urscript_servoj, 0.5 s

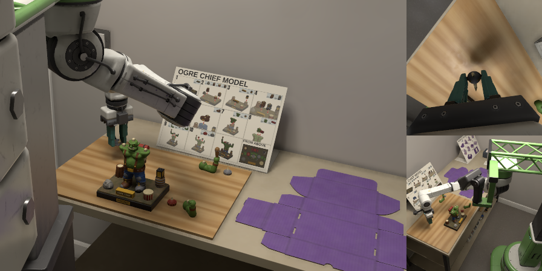R joints 52 57 -87 86 -123 89 -5, 812 -16 925, 1 0 -100, 61 -79 0, 33. Torso joints 571. Base. Camera -626 -253 1651, 90 -3 -43, 0 -100 7
servoj([0.9069, 0.9930, -1.5244, 1.4926, -2.1546, 1.5618, -0.0840])
rq_move(167)
set_torso([0.571])
set_base([0.000, 0.000, 0.0000])

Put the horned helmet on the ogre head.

servoj([1.0947, 1.0588, -1.5899, 1.7797, -2.0776, 1.6523, -0.1519])
rq_move(176)
